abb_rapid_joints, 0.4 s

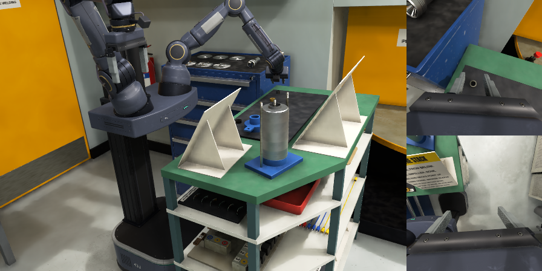R joints 11 -3 -5 90 -19 87 -16, 343 -401 1217, 0 0 -100, 0 -100 0, 110. L joints 29 44 -2 91 -84 60 -45, 409 583 929, -20 71 -68, 96 27 0, 42. Torso joints 587. Base. Camera 1067 -1106 1453, -52 75 -42, 84 54 -7
T_ROB_R: MoveAbsJ [11.3,-3.1,-4.9,90.2,-19.5,87.2,-16.2], vmax, fine, tool0;
T_ROB_R: g_MoveTo 110.0;
T_ROB_L: MoveAbsJ [28.7,43.6,-2.5,91.4,-83.6,59.8,-44.6], vmax, fine, tool0;
T_ROB_L: g_MoveTo 42.4;
Set_torso [586.9];
Set_base [0.0,0.0,0.0];

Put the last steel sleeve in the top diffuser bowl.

T_ROB_L: MoveAbsJ [29.0,47.5,-3.4,90.3,-85.2,58.4,-41.4], vmax, fine, tool0;
Set_base [0.1,-0.1,0.0];
